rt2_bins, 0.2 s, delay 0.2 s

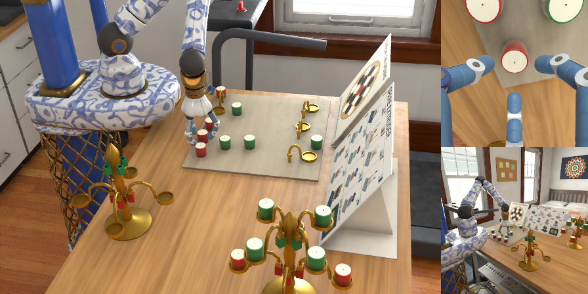R 347 -118 82, -1 0 -100, 72 -70 0, 49, tips 0 -33 146, 28 17 146, -28 16 147. Base. Camera 833 -1457 1050, -24 78 -58, 97 25 -6

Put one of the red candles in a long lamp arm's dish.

0 128 128 122 128 128 128 166 128 128 128 128 128 128 128 128 128 128 128 128
